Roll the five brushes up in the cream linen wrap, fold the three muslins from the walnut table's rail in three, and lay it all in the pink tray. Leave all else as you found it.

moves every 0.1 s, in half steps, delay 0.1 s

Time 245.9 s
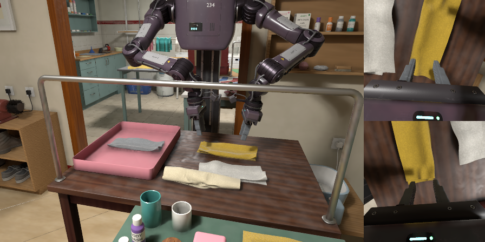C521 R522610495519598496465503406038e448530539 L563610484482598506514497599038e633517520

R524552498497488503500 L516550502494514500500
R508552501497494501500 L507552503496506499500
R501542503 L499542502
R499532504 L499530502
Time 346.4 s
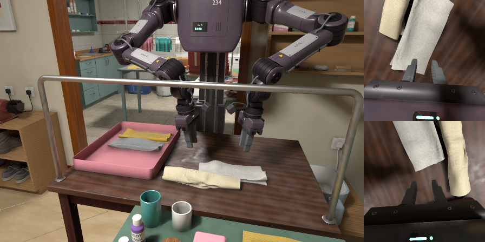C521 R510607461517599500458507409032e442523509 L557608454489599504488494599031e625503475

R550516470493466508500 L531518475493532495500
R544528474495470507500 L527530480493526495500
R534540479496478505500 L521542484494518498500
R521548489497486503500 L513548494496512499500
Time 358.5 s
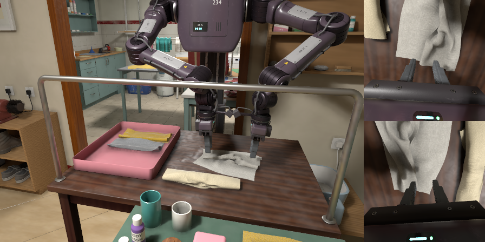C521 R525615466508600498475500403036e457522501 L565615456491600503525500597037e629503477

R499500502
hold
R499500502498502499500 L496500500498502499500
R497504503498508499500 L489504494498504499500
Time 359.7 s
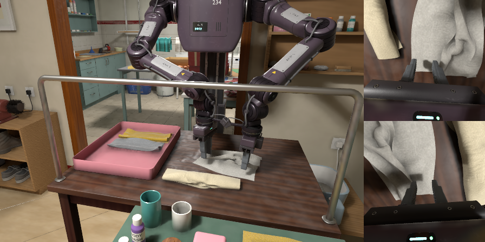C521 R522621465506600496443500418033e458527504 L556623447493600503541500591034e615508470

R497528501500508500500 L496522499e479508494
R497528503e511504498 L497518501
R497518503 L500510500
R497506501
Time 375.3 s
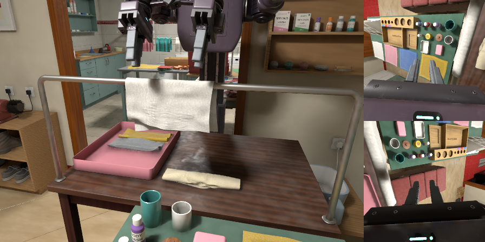C521 R468522401494584446479446418022e439453504 L507522394480584450521553582022e585455465

hold
hold
hold
hold
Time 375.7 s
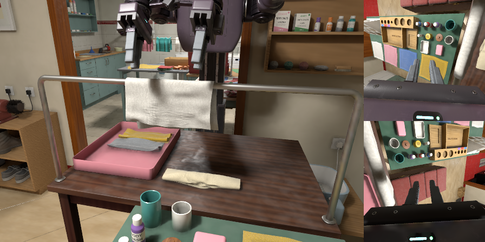C521 R468523400494584447479447418022e439453504 L506523392480585451521553582022e584455465

hold
hold
hold
L501500503
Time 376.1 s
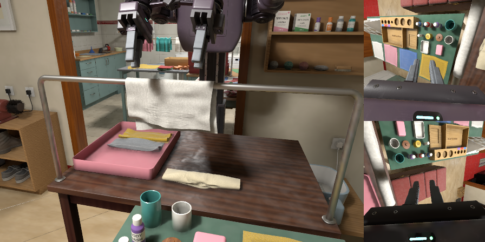C521 R468523400494584447479447418022e439453504 L507522393480585450521553582022e584455465

R501498503
L501498503
L501498503
hold
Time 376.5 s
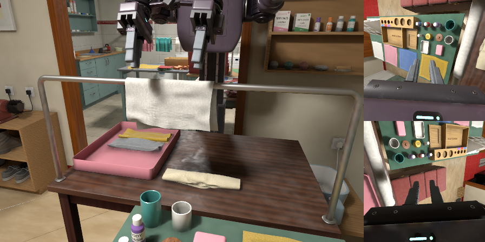C521 R468523400494584447479447418022e439453504 L507523393480585450521553582022e584455465

hold
hold
hold
hold
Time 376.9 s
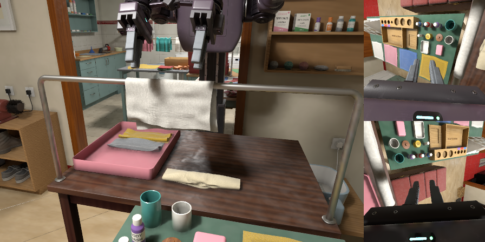C521 R468523400494584447479447418022e439454504 L506523393480585451521553582022e584455465

R502494522499500497500 L509494521501498503500
R503492544500500496500 L517492541502498507500
R506488564499502491500 L522488560501500509500
R509486578498502489500 L528486573502500511500e563494509
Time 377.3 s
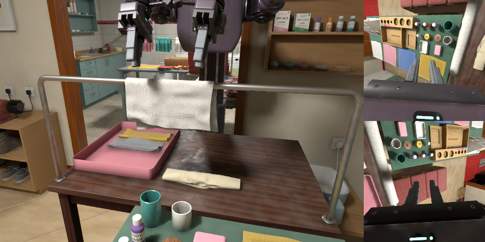C521 R468523404495584447478447418022e435453507 L508522396479584451519553583022e589454465

R506488586497502486500 L533490577505498515500e570500512
R502494584498502482500 L535498571508498518500e576512514
R497504570498502478500 L533508553510498523500
R490516554497502473500 L533518536511496528500
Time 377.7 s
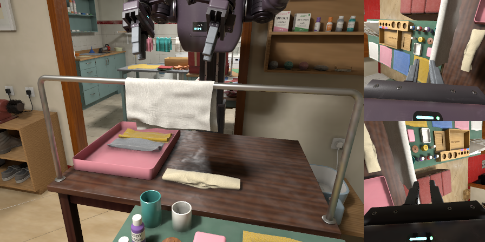C521 R469520422504583445471448420022e422454519 L515520412470583453513552584022e606454468

R484526543496502471500 L533526525510496531500
R480532535495504468500 L533530521511498532500
R478532535494504466500e459548568 L533530519511498532500
R478530536494504466500 L533528519511496534500
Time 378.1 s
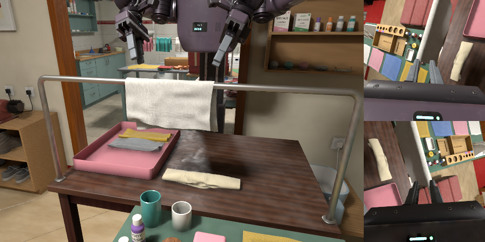C521 R466526432520579442458453422022e409464534 L522526418452578459499546589022e625465473

R476530534494504466500 L533528521511496534500
R477534532494502466500 L532528518511498532500
R480534525494502466500 L527530512511498532500
R483538517496504466500 L521534506509496533500
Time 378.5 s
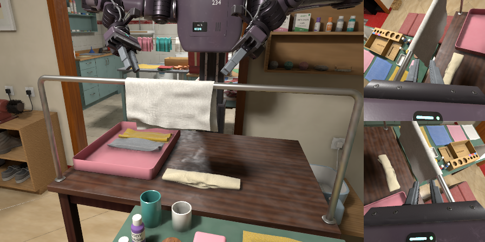C521 R461533439538568437445462426022e402475551 L529532422435567463486537592022e640476484

R486540508496504466500 L515536499509496533500
R491542501494504466500 L513538494511496532500
R491544496494504466500 L509538493511496532500
R490544498494504466500 L509538493511496534500e497520497
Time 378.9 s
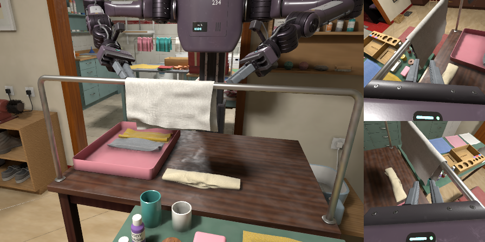C521 R458542441552553434434476429022e401482558 L533540422421551466475524594022e646484490

R490542498493504467500 L509538493511498534500e494522493
R490540498493504467500 L508536495509498533500
R492534499494504470500 L510532497506496528500
R494528500496504477500 L508524497507496522500
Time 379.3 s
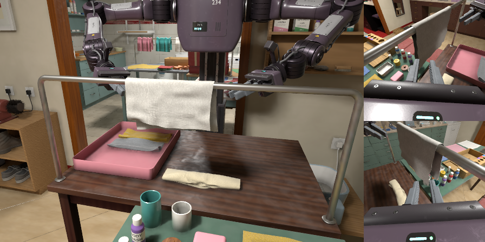C521 R455552440562535430428491432022e402487555 L534549420411533468469509595022e645489490

R496520499496502483500 L505516498504498517500
R497512501498502489500 L504510500502498511500
R499506502 L502506501502500507500
L501500503501500503500
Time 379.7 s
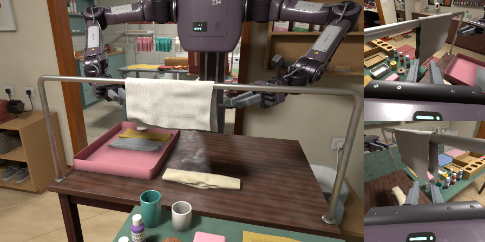C521 R454557439565525428426500433022e402492552 L536554419408522467466501594022e644494489

R499498502498500499500
hold
R502498501
hold
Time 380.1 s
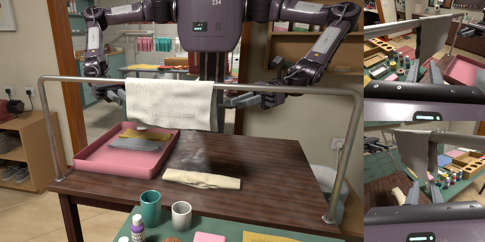C521 R454557439565524428426500433022e403492551 L536554419408521467466500594022e644494489

hold
R501496503
L501496503
hold
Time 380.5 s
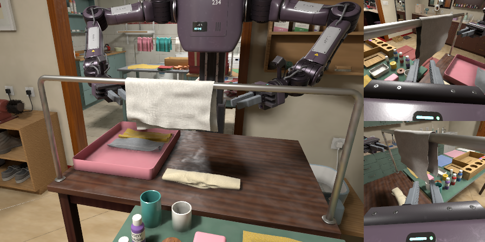C521 R454557439565524428426500433022e403492551 L536554419408521467466500594022e644494489

R501498503
hold
R501498503
R502498501 L497500501
R506498496 L494500498
R510500491 L489500496
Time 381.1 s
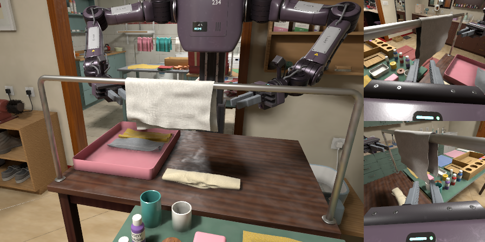C521 R454557439565524428426500433022e403492551 L535554419408521467466500594022e643494488

R511502487 L483500494
R513502483 L479502492
R515502482e507506471 L478502490
R517502483498500499500e508506469 L478500490
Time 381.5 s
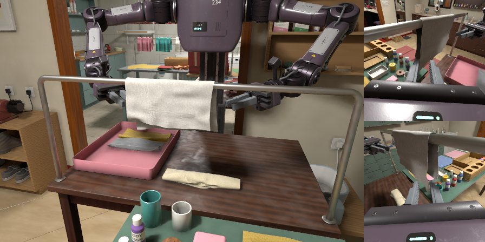C521 R457558435565524428426500433022e403493548 L531554417408521467466500594022e641496486

R517500483e508508473 L478500490
R515502482e508508473 L476500491
R515502482 L478502492
R517500483 L478502492
